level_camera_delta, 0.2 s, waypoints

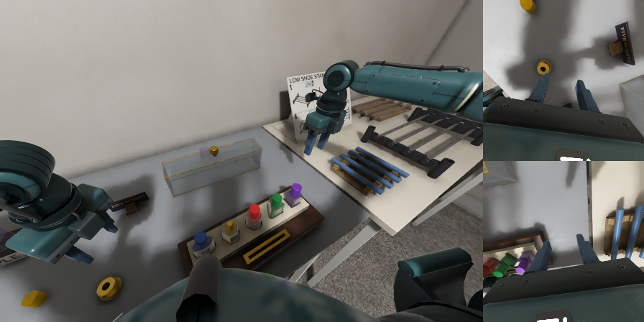R 234 307 415, 0 100 -1, 86 0 50, 50. L -293 343 140, -10 99 3, 23 -1 97, 50. Base. Camera 460, 0 66 75, 100 0 0

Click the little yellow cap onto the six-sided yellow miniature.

R500500500500500500500 L454513481499497497500 B500500500
